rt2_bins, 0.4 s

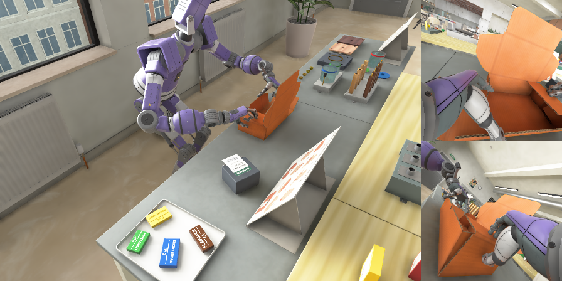R 541 -115 80, 52 44 -73, 45 58 68, 47, tips 15 16 125, 24 77 125, 6 78 125, -10 40 66. L 556 138 75, -2 -79 -61, -100 4 -2, 96, tips 14 26 117, 22 -89 129, 6 -106 126, -10 -40 66. Base. Camera 969 -1257 925, -39 68 -62, 88 48 -3

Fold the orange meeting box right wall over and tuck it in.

0 131 129 126 124 132 149 148 128 131 128 127 129 128 128 127 128 128 128 128 128 128 128 128 128 128 0 128 127 129 128 125 128 128 129 128 128 128 128 128 128 128
